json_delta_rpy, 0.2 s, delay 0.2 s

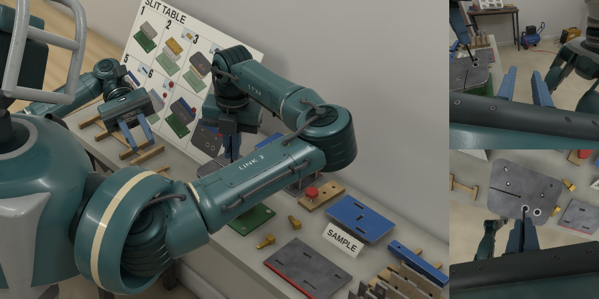R 464 -132 178, 1 1 -100, 27 -96 0, 4. L 410 55 166, -54 -81 -23, -78 58 -23, 26. Base. Camera -498 -694 1070, 67 40 -62, 52 -86 0

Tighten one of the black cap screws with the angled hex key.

{"right": {"position": {"x": -0.2, "y": 0.1, "z": -0.8}, "rotation": {"roll": -0.1, "pitch": 0.2, "yaw": 0.0}, "grip": 0.00}}
